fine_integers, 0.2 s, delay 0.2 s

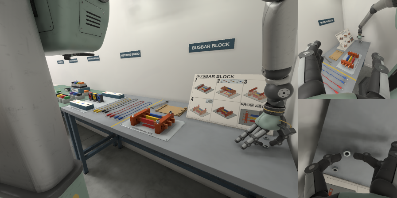R 280 -689 11, 1 0 -100, -20 98 0, 27, tips 0 -23 129, 23 103 129, 0 22 130, -23 101 131. L 388 191 448, 14 -98 -15, -98 -12 -14, 126, tips 0 76 145, 23 -74 147, 0 -74 147, -23 -74 147. Base. Camera -295 -374 387, 92 27 -29, 26 -96 -7
27962,-68886,1098,-3146,31174,6,2731,0,-2330,12875,2303,10254,12904,0,2171,13033,-2303,10069,13094,38839,19074,44794,13669,-13636,13200,12610,0,7575,14485,2303,-7409,14653,0,-7409,14653,-2303,-7409,14653,0,0,0

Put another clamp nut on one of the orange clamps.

27942,-68818,58,-3550,31132,28,2731,0,-2327,12887,2303,10248,12980,0,2182,13025,-2303,10334,12836,38809,19085,44801,13665,-13635,13202,12610,0,7576,14485,2303,-7410,14652,0,-7410,14652,-2303,-7410,14652,10,7,1
